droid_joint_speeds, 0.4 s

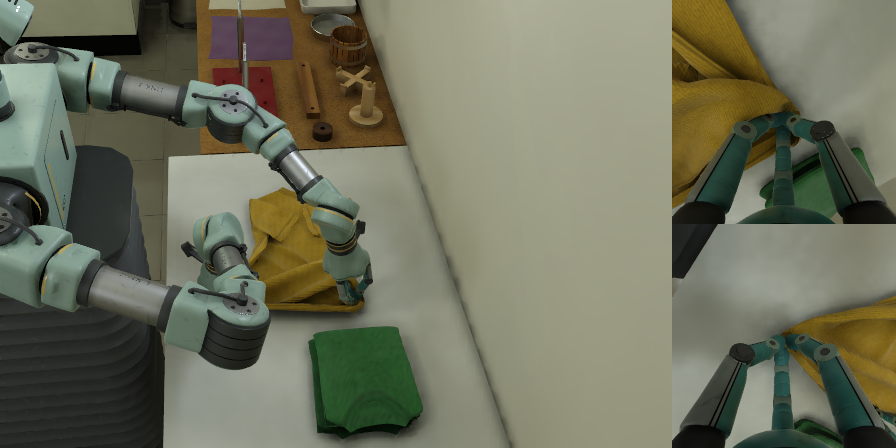R joints 82 27 -110 122 -134 79 -118, 366 -58 828, 1 14 -99, 96 26 4, 0, tips 0 -7 148, 7 6 148, -8 1 146. L joints 83 -6 -113 48 -108 68 38, 634 -56 821, 22 -7 -97, 98 0 22, 0, tips 0 4 148, 5 -5 148, -6 -4 148. Torso joints 381. Base. Camera 377 -986 1995, 15 69 -71, 99 -15 6

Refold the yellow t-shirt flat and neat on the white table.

[0.00, 0.00, 0.00, 0.00, 0.00, 0.00, 0.00, 0.89, 0.000, 0.000, 0.000, 0.000, 0.000, 0.000, 0.000, 0.000, 0.000, -0.06, -0.17, 0.03, -0.37, 0.07, 0.03, -0.24, 0.84, 0.000, 0.000, 0.000, 0.000, 0.000, 0.000, 0.000, 0.000, 0.000, 0.000, 0.000, 0.000, 0.000]
